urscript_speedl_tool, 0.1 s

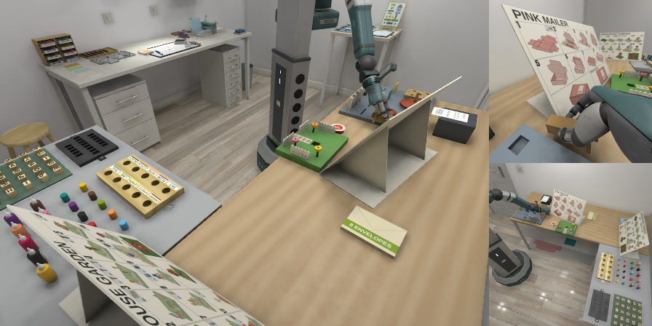R 557 497 917, 55 75 -36, -55 0 -84, 10, tips 15 29 124, 16 64 125, 6 45 63. Base. Camera 1357, -1 62 79, 100 2 0

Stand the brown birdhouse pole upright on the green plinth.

speedl(in_tool([0.035, 0.000, -0.037, 0.00, 0.00, 0.00]), a=5)
rq_move(255)
set_thumb([0.000, 0.000, 0.000])
set_index([0.000, 0.000, 0.000])
set_middle([0.000, 0.000, 0.000])
set_base([0.000, 0.000, 0.00])
